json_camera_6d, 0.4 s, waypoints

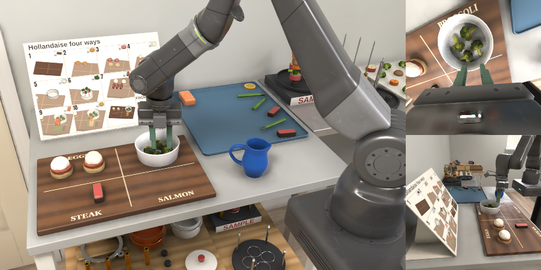R -113 23 1055, -3 83 56, 100 0 6, 30. Base. Camera 696, 3 -83 -55
{"arm": {"position": [-0.113, 0.023, 1.055], "rotation": [-0.055, -0.564, 0.824, 0.998, -0.005, 0.063], "gripper": 0.030}, "base": [0.000, 0.000, 0.000]}

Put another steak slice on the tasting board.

{"arm": {"position": [-0.002, -0.030, 1.139], "rotation": [0.153, -0.549, 0.822, 0.988, 0.106, -0.113], "gripper": 0.030}, "base": [0.000, 0.000, 0.000]}
